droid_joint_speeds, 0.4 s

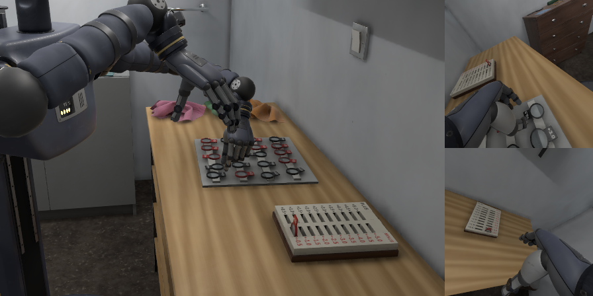R joints 107 40 -77 116 -104 97 -107, 495 -119 314, 0 0 -100, 100 0 0, 96, tips 15 -12 123, 21 106 124, 4 106 125, -13 107 122, -28 104 102. L joints 49 69 -59 107 109 -61 -34, 435 245 54, -22 -14 -96, -46 89 -2, 17, tips 15 -24 124, 15 -69 126, 7 -43 74, -10 -40 66, -22 -39 60. Torso joints 640. Base. Camera 772 -940 627, -26 88 -39, 96 29 3

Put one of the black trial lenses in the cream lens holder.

[0.00, 0.00, 0.00, 0.00, 0.00, 0.00, 0.00, 0.00, 0.000, 0.000, 0.000, 0.000, 0.000, 0.000, 0.000, 0.000, 0.000, 0.000, 0.000, 0.000, 0.000, 0.000, 0.000, -0.04, 0.02, 0.00, -0.01, 0.04, 0.02, -0.05, 0.82, 0.000, 0.000, 0.000, 0.000, 0.000, 0.000, 0.000, 0.000, 0.000, 0.000, 0.000, 0.000, 0.000, 0.000, 0.000, 0.000, 0.000, 0.000, 0.000]
